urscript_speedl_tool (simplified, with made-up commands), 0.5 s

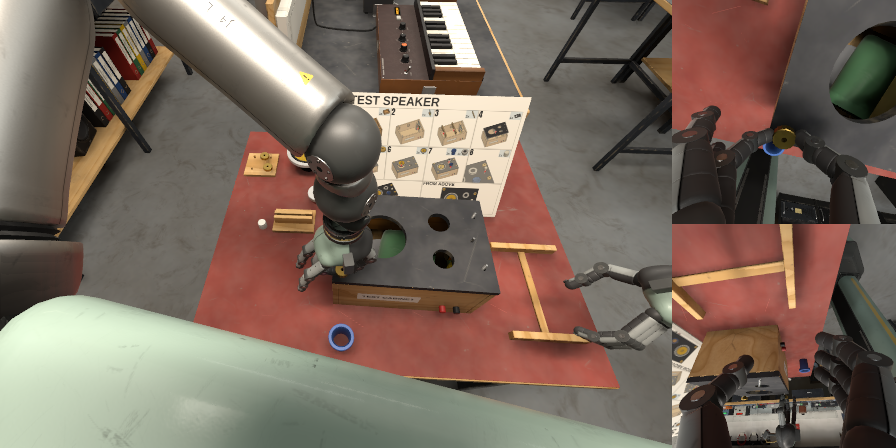R 428 510 147, -57 82 7, -12 1 -99, 70, tips 0 -45 145, 23 44 147, 0 43 147, -23 43 147. L 10 510 221, 0 100 0, 99 0 15, 20, tips 0 20 144, 23 -78 145, 0 -18 146, -23 -77 145. Base. Camera 1474, 0 85 53, 100 0 0

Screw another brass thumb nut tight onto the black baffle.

right: speedl(in_tool([0.000, 0.000, 0.000, 0.00, 0.00, 0.00]), a=5)
right: rq_move(112)
right: set_thumb([0.000, 0.000, 0.000])
right: set_index([0.000, 0.000, 0.000])
right: set_middle([0.000, 0.000, 0.000])
right: set_ring([0.000, 0.000, 0.000])
left: speedl(in_tool([0.002, 0.002, 0.000, 0.00, 0.01, 1.91]), a=5)
left: rq_move(244)
left: set_thumb([0.000, 0.000, 0.000])
left: set_index([0.000, 0.000, 0.000])
left: set_middle([0.000, 0.000, 0.000])
left: set_ring([0.000, 0.000, 0.000])
set_base([0.000, 0.000, 0.000])
